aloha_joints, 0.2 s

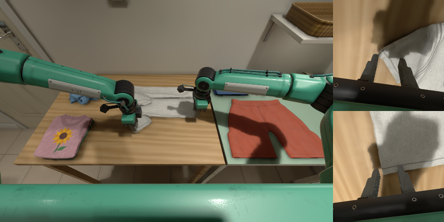R joints 81 39 -97 107 80 -80 -20, 539 -149 42, -1 1 -100, 100 -1 -1, 35. L joints 101 36 -123 120 -95 63 173, 463 149 43, -1 0 -100, 100 0 -1, 40. Torso joints 570. Base. Head 0 53. Camera 129 0 592, 60 0 -80, 0 -100 0
[1.768, 0.627, -2.147, 2.096, -1.660, 1.098, 3.015, 0.36, 1.417, 0.677, -1.690, 1.866, 1.399, -1.395, -0.356, 0.31, 0.570, 0.000, 0.000, 0.000, -0.001, 0.921]

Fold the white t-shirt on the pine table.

[1.649, 0.660, -2.058, 2.087, -1.737, 1.163, 3.018, 0.36, 1.393, 0.673, -1.703, 1.856, 1.374, -1.373, -0.355, 0.31, 0.570, 0.000, 0.000, 0.000, -0.003, 0.921]
